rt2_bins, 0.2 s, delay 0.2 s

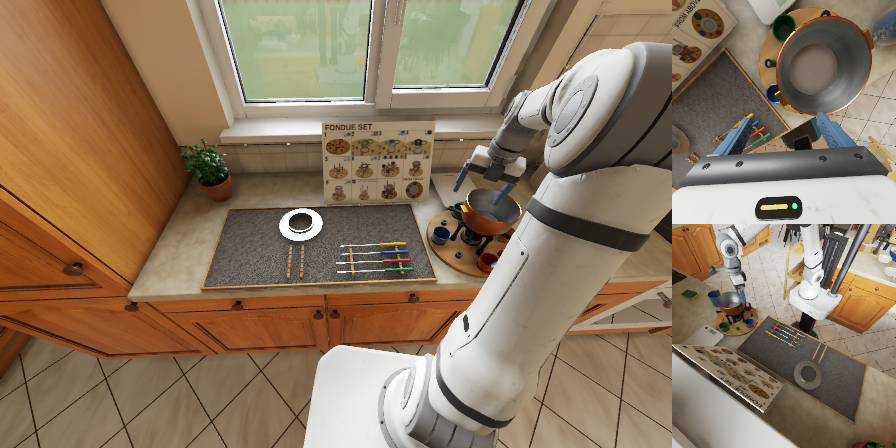R 551 -154 242, 2 4 -100, -35 -93 -4, 94. Base. Camera 1 160 687, 66 9 -75, 13 -99 0

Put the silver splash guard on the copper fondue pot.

0 129 166 129 127 128 139 1 128 128 128
